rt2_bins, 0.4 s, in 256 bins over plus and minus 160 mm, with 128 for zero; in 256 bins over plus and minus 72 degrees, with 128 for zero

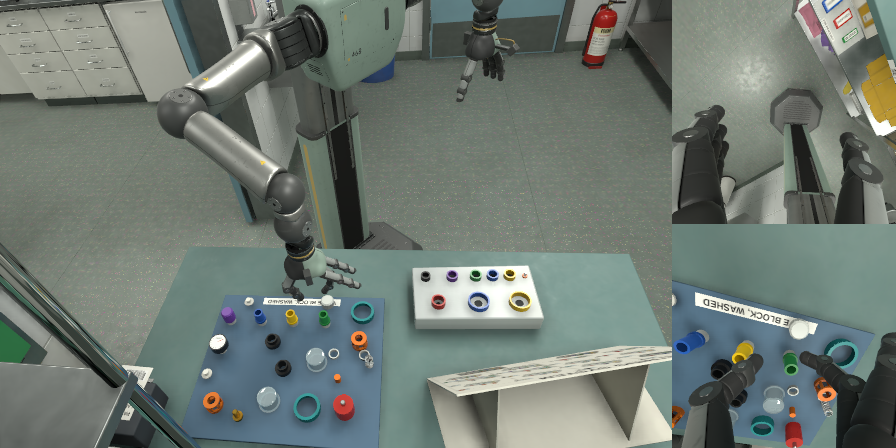R 439 -530 91, 1 2 -100, 49 87 2, 41, tips 0 -33 145, 23 102 130, 0 26 146, -23 102 130. L 380 154 295, 0 0 -100, 0 -100 0, 126, tips 0 76 145, 23 -74 147, 0 -74 147, -23 -74 147. Base. Camera 1008 -835 945, -58 41 -71, 67 74 -12

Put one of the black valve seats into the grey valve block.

0 124 50 122 128 128 114 178 128 127 130 128 129 127 128 138 132 128 129 127 128 128 128 128 128 128 0 128 128 128 128 128 128 128 128 128 128 128 128 128 128 128
